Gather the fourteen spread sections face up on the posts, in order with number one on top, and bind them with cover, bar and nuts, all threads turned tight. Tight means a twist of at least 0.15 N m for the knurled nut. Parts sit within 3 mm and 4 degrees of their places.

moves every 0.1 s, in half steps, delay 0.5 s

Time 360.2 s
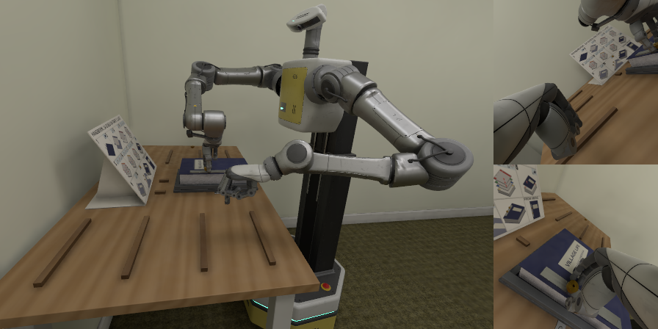C518 R461581488501600499470501595033t515526634i525575635m506575635r489544571e449491534 L489577407462593502592538495000t522453587i519448634m506453580r489457572e618537393

R498498506500392500500
R499498504498392499500
R499498504498392499500
R498498503498392499500e492452559
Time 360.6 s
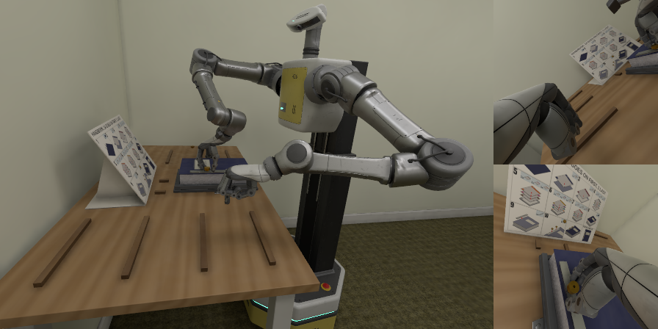C518 R461581489500600500409500541033t515526634i525575635m506575635r489544571e449479534 L489577407462593502592538495000t522453587i519448634m506453580r489457572e618537393

R498496503498400499500
R499496504498436499500
hold
hold
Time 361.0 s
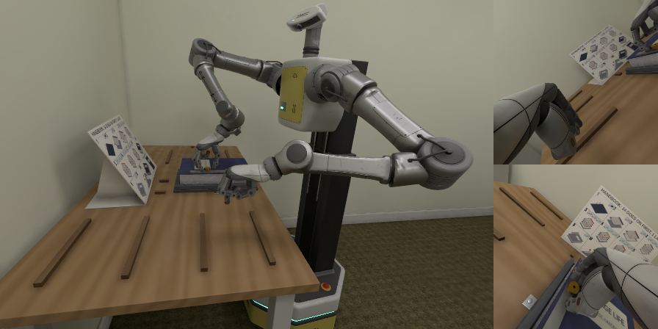C518 R461581489500600501408501460033t515526634i525575635m506575635r489544571e446469543 L488577407462593502592538495000t522453587i519448634m506453580r489457572e618537393

R500498500498502499500
hold
R500498503
hold
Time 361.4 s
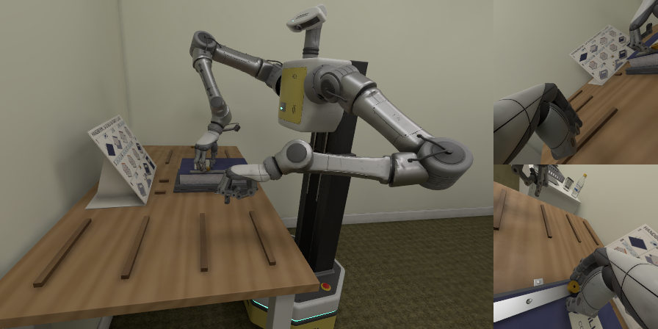C518 R461581490499600501446501416033t515526634i525575635m506575635r489544571e445460553 L488576407462593502592538495000t522453587i519448634m506453580r489457572e618537393

hold
R501496498
R501494496t500501500i500498500m500499500
Rt501505500i500495500m500496500
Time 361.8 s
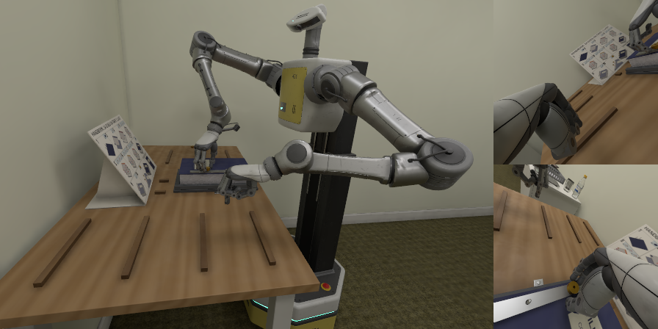C518 R460581489500600501446501416033t515526634i525575635m506575635r489544571e445460553 L488577407462593502592538495000t522453587i519448634m506453580r489457572e618537393

R502496501t501508500i500495500m500492500
Rt501504500i500495500m500496500
Rt500501500i500495500m500496500
Rt500503499i500498499m500499499
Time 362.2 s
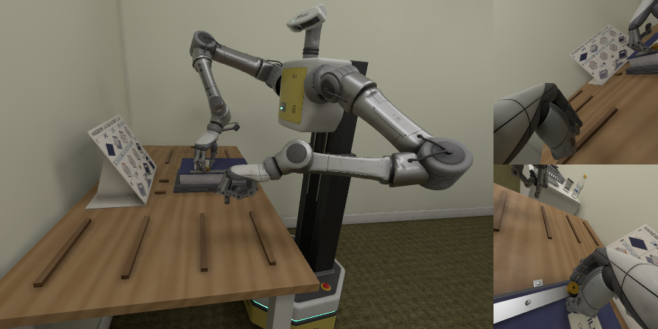C518 R460580489500600501446501416033t515526634i525575635m506575635r489544571e445460553 L488577407462593502592538495000t522453587i519448634m506453580r489457572e618537393

Rt501517495i499493497m500493497r500500498
Rt503532488i498486495m500486494r500500497
R502498501500508500500t505540481i497482493m499483492r500500497
R500498500500546500500t505539481r500500497e502518478
